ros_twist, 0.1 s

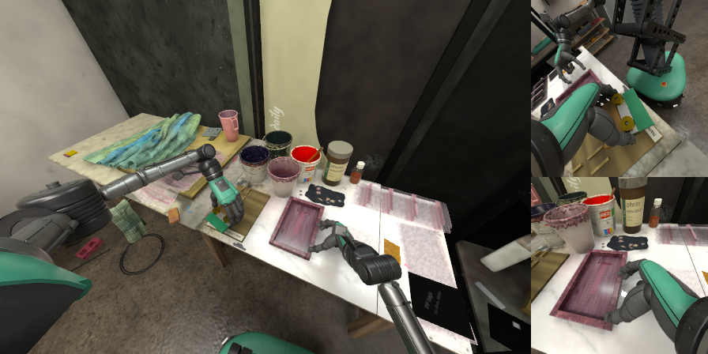R 462 -30 43, 10 64 -76, 97 -23 -7, 80, tips 15 -1 125, 23 94 125, 6 94 126, -10 40 66, -22 39 60. L 448 291 64, -15 7 -99, 42 91 0, 83, tips 17 0 124, 21 -98 125, 4 -98 125, -13 -97 122, -28 -95 107. Base. Camera 140 26 595, 69 23 -69, 29 -96 -4

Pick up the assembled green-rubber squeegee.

right_twist: {linear: {x: 0.000, y: 0.000, z: 0.000}, angular: {x: 0.00, y: 0.00, z: 0.00}}
right_gripper: {position: 0.080}
right_thumb: {thumb_x: 0.000, thumb_y: 0.000, thumb_z: 0.000}
right_index: {index_x: 0.000, index_y: 0.000, index_z: 0.000}
right_middle: {middle_x: 0.000, middle_y: 0.000, middle_z: 0.000}
right_ring: {ring_x: 0.000, ring_y: 0.000, ring_z: 0.000}
right_little: {little_x: 0.000, little_y: 0.000, little_z: 0.000}
left_twist: {linear: {x: 0.043, y: -0.142, z: 0.071}, angular: {x: -0.20, y: -0.73, z: 0.18}}
left_gripper: {position: 0.068}
left_thumb: {thumb_x: 0.000, thumb_y: 0.000, thumb_z: 0.000}
left_index: {index_x: 0.000, index_y: 0.000, index_z: 0.000}
left_middle: {middle_x: 0.000, middle_y: 0.000, middle_z: 0.000}
left_ring: {ring_x: 0.000, ring_y: 0.000, ring_z: 0.000}
left_little: {little_x: 0.000, little_y: 0.000, little_z: 0.000}
cmd_vel: {linear: {x: 0.000, y: 0.000}, angular: {z: 0.00}}
